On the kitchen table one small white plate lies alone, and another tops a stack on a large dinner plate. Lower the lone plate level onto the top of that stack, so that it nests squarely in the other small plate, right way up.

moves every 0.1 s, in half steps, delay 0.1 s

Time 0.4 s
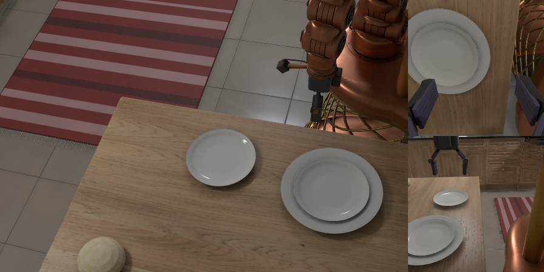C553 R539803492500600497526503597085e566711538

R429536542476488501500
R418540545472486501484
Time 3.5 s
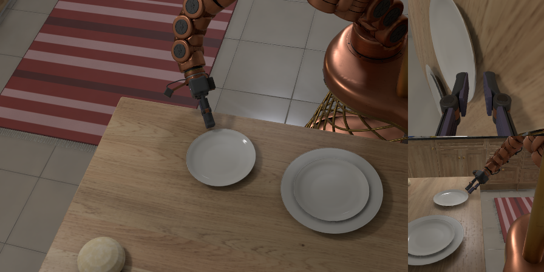C553 R466857524525554420484584552018e490780589

R507508477
R507504479500500500500
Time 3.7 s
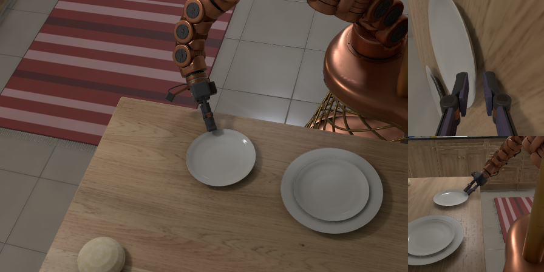C553 R467858521525553419484585551017e490782587

R505504478
R504502480
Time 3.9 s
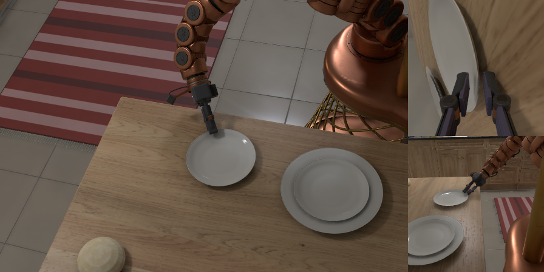C553 R468858519525553419484585551017e490782586

R503502488
R503502494
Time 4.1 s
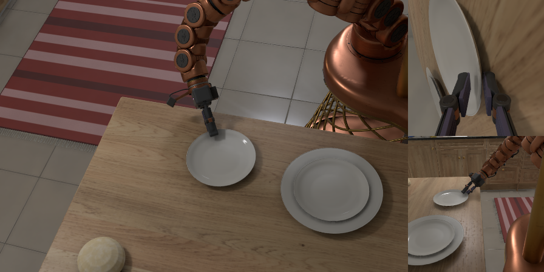C553 R468859517525553419484585551017e490782584

hold
R502502498500500500482
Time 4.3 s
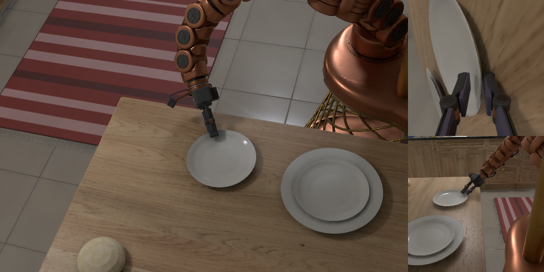C553 R468859517525553419484585551017e490782584

R502502496
hold
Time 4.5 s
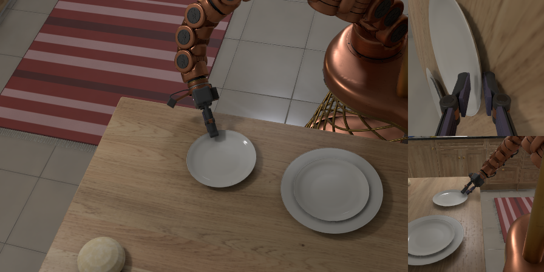C553 R468859517525553419484585551014e490782584

hold
hold
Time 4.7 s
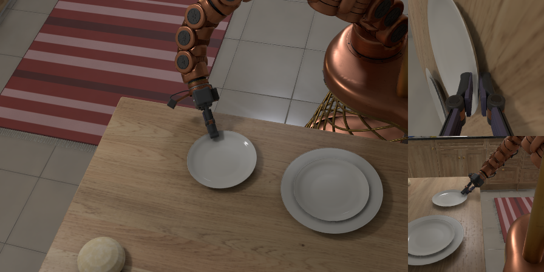C553 R469859516525553419484585551004e490782584

R500498500
hold
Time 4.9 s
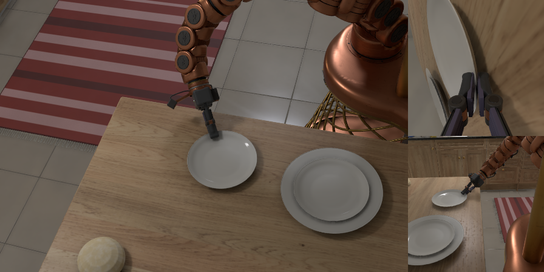C553 R469859516525553419484585551003e490782584

hold
hold
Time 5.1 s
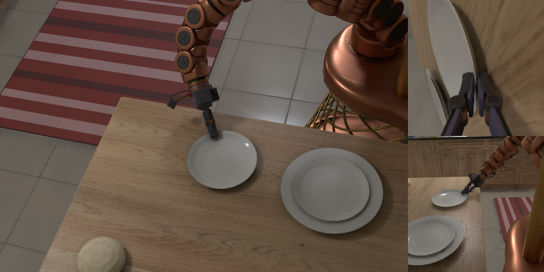C553 R469859516525553419485585551003e490782584

hold
R502492500494500499500
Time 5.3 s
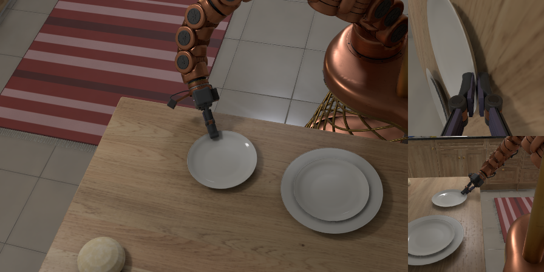C553 R469859516525553419485585551003e490782584

R504484498488500497500
R508470497482498496500
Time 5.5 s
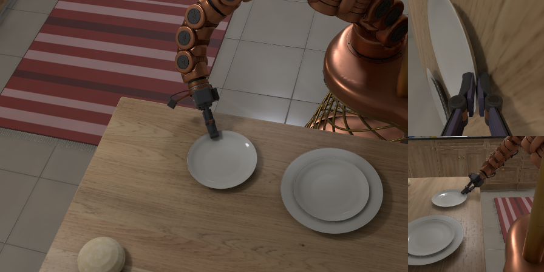C553 R469858516525552418485585550003e490782584

R513458493480496496500
R522446488482492496500
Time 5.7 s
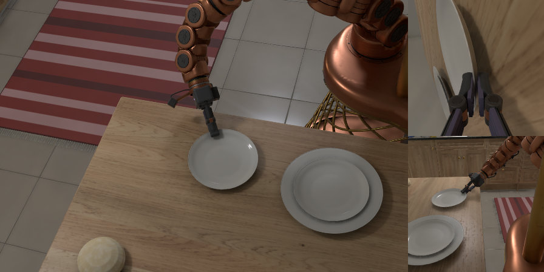C553 R470856516526548416486588545003e491783585

R530442481488488497500
R546456467494482497500
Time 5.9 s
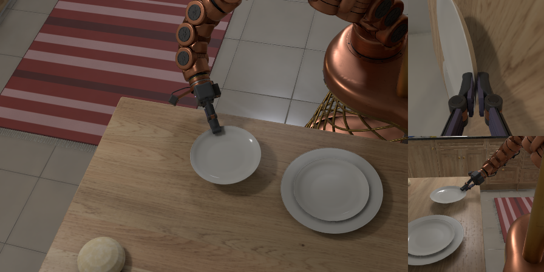C553 R472851515529542414486591540003e491782586

R564476455496478498500
R577490449498474498500
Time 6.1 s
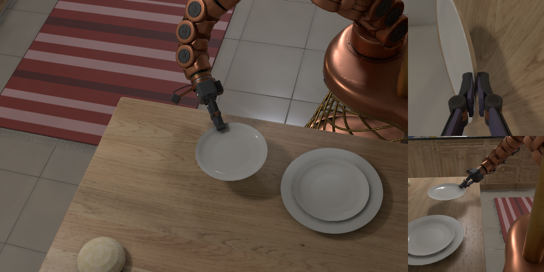C553 R476845512534541415484591538003e492778585

R579494449498472498500
R577498447496472500500
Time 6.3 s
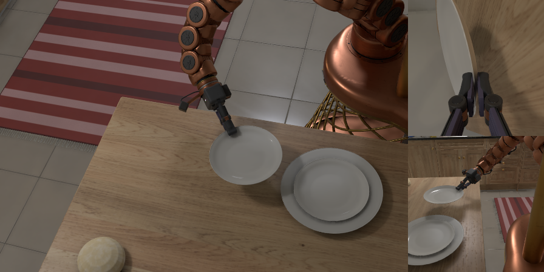C553 R484844506542541419481591536003e492776580

R579498445496472500500
R581498447498472498500
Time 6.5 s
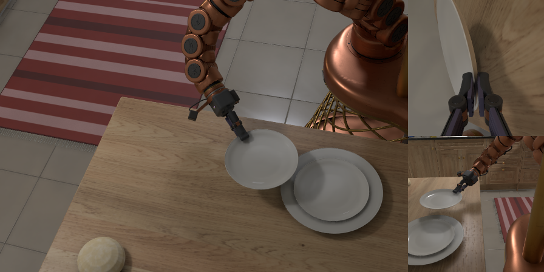C553 R492845501550541424477591534003e492775574

R579498447498472498500
R577498447498474498500
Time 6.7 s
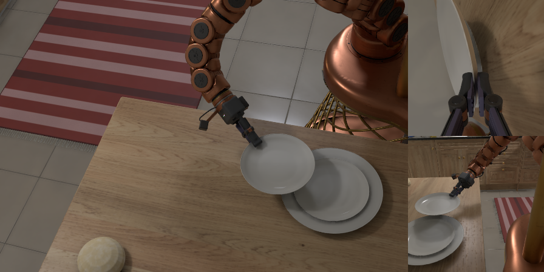C553 R501844495558541429474591531003e493774567

R577500449498474498500
R572502452498476500500
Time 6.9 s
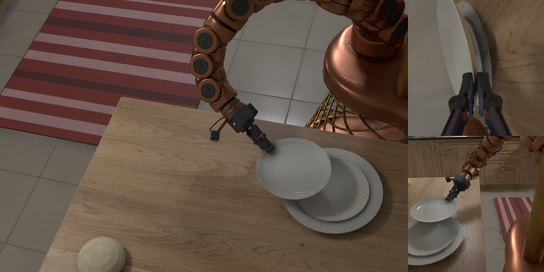C553 R509845489565541436471591529003e494774559

R565506457496480500500
R557510462498484498500
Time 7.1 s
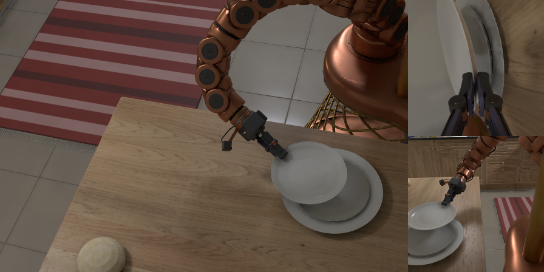C553 R517845484570541442468591526003e496774551

R548512469498486498500
R537510478498490498500
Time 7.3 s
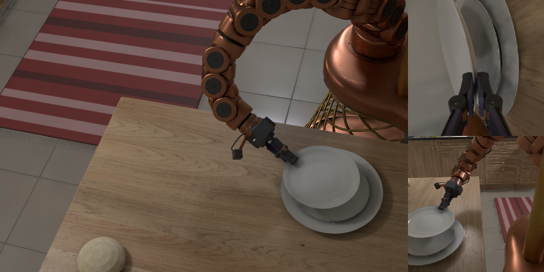C553 R524846480574541446467591524003e498774545

R526506487498494498500
R513502493
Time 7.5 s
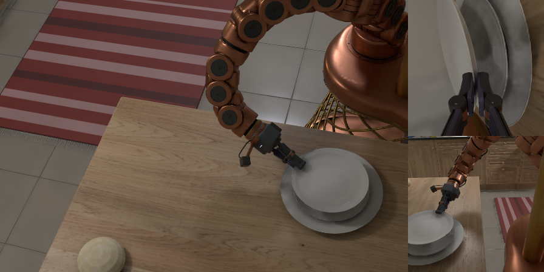C553 R528847477576541449466591522003e499775540

R504500498
hold
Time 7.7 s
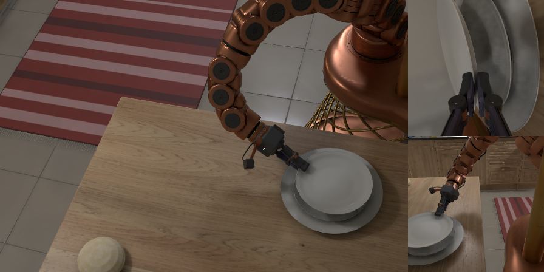C553 R530848476577541450466591522003e500775539

R500500502498500496500
R500498500
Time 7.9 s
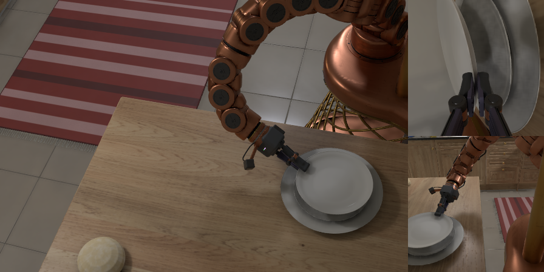C553 R530848476577541450466591522003e500775539

R500498500
R500502500
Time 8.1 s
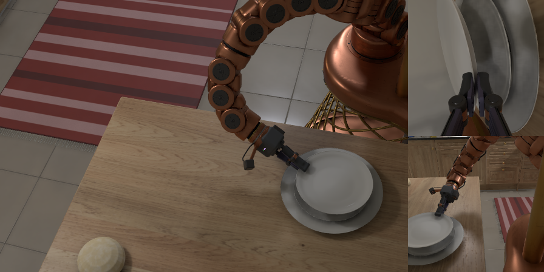C553 R530848476577540450467592522003e499776539

R498508500502500500500
R498514498504500502500
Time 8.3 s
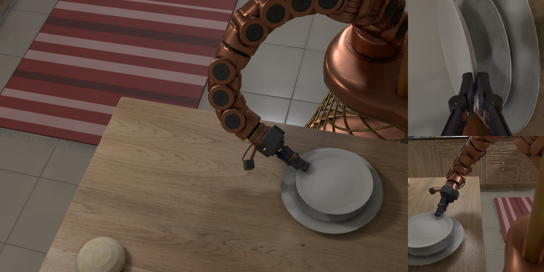C553 R530848476577540450466592522003e499776539

R500514498505500505500
R500514500505500507500
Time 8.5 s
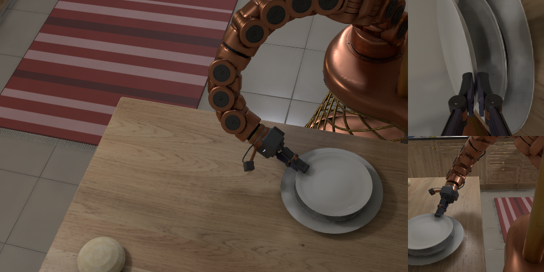C553 R529850476576542451465591524003e500776538

R500510502505500507500
R500506500505500507510
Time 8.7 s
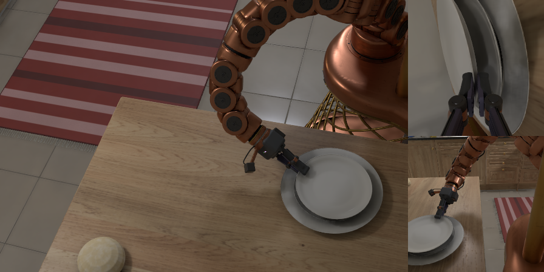C553 R530852476575546452462589526003e500775537

R504498498501500508500
R506494499499500506500
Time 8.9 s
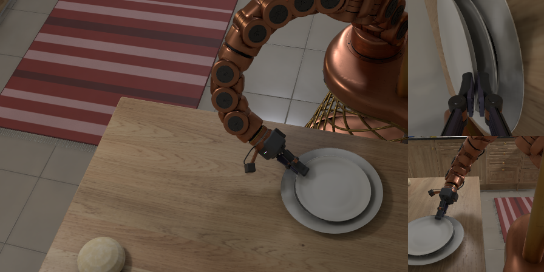C553 R529853476573549453460587528006e501774536

hold
hold
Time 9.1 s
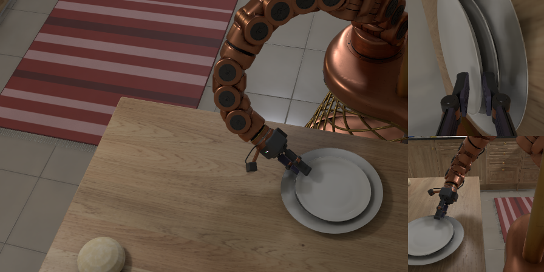C553 R530852476572551453457586528016e502772536

hold
hold
hold
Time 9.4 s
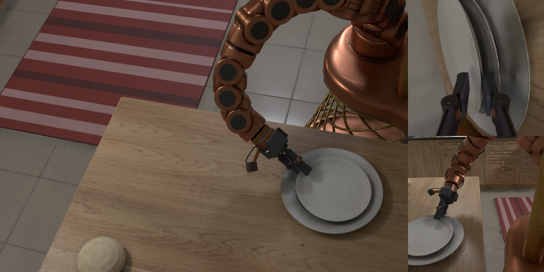C553 R530852476572551453457586528016e502772536

R502498498507500513500
R502496498515500524500
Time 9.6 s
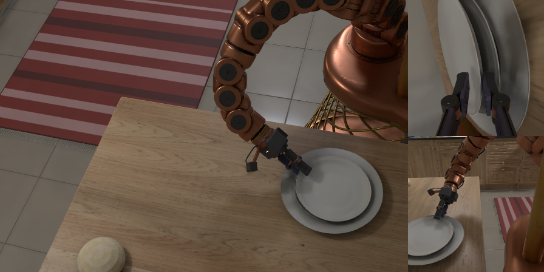C553 R530852476572552453457586528016e502772536

R504494498521500531500
R502498500521500531500
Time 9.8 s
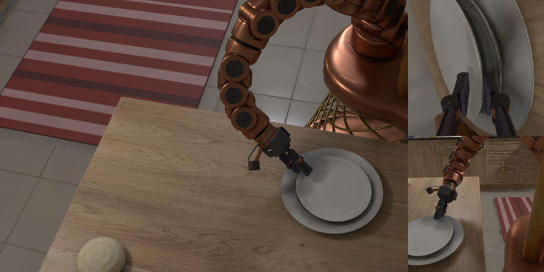C553 R530852475566562457448579534016e505767535

R504496500521498531500
R500496500519500528500
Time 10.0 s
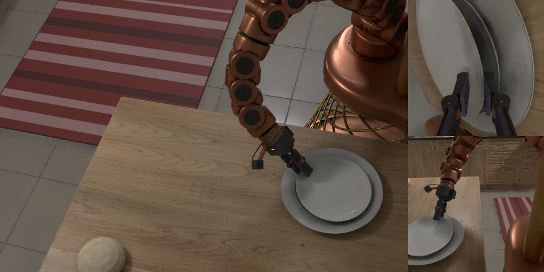C553 R530851475558572462440570539016e510760532

R498498502512500518500
R491498505
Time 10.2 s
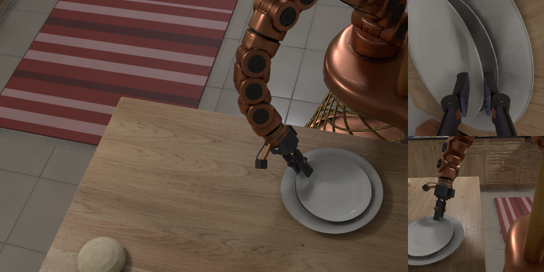C553 R531851475551579467433561543016e516754528

R489500509
R487504511500500500500
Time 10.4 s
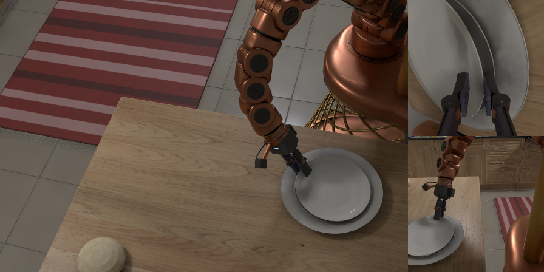C553 R529851476550580467433560544016e517753527

R485508510
R485506510
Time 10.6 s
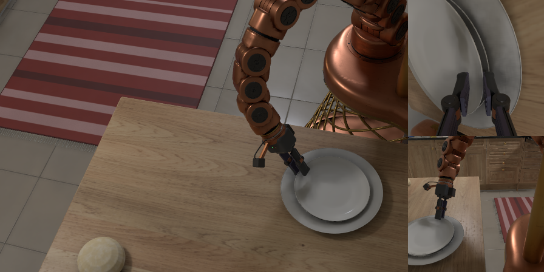C553 R528852477550580467433560544016e516754528

R480494512
R476480515500500502515
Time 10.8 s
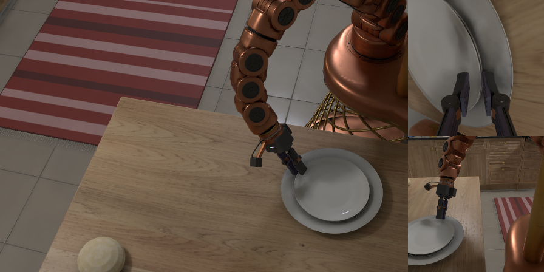C553 R526852478550580467433560544016e515754529

R469458521
R469438523500500500540
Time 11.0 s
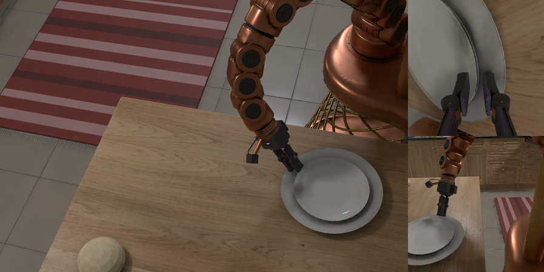C553 R524850480549581467432559544017e514753531

R471426521500500498540
R474430519500500498540
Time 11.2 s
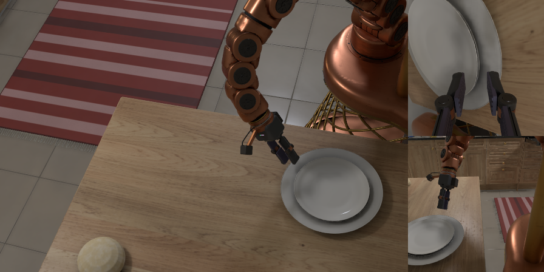C553 R520842482549581467432559544030e514749534

R482444514500498498540
R487462509500500500540
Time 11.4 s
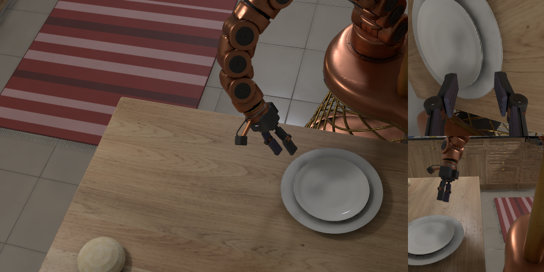C553 R517835484549580467432559544048e515744537

R494482503502500500540
R500494502500498498535
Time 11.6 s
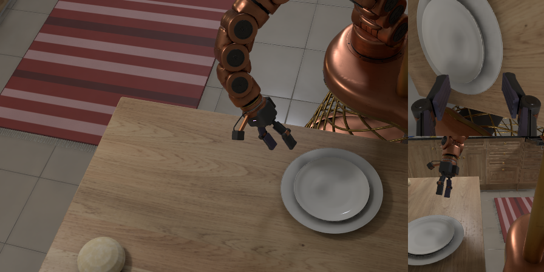C553 R516832485549581467432559544065e515742538

R502500500500498498500
hold
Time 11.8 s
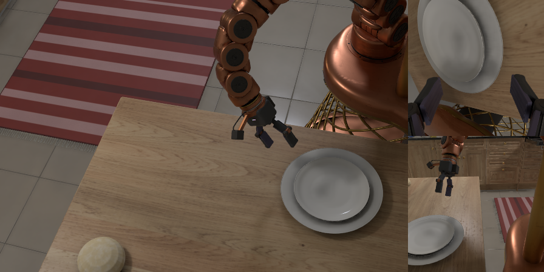C553 R516831485550580467432559543083e515741538

hold
hold
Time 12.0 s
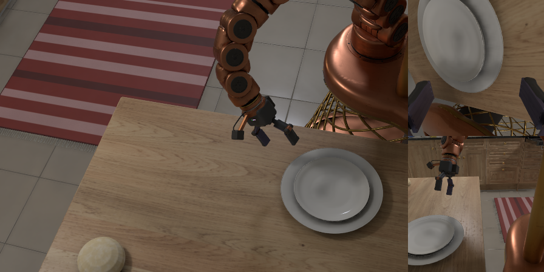C553 R516831485550580468432559544096e515741538

hold
hold
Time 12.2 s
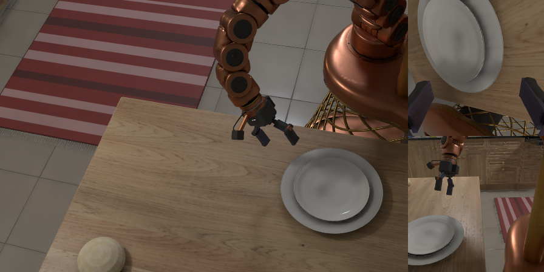C553 R516831485550580468432559544096e515741538

hold
hold
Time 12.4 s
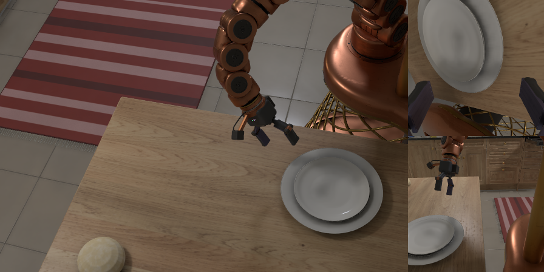C553 R516831485550580468432559543096e515741538

hold
hold
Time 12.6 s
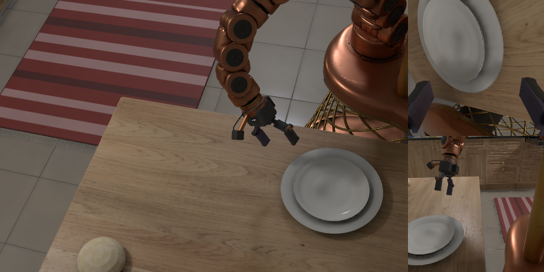C553 R516831485550580468432559543096e515741538

hold
hold
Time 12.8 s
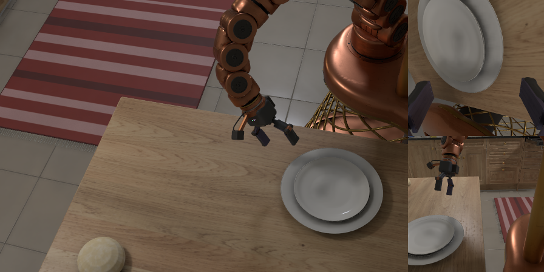C553 R516831485550580468432559543096e515741538

done
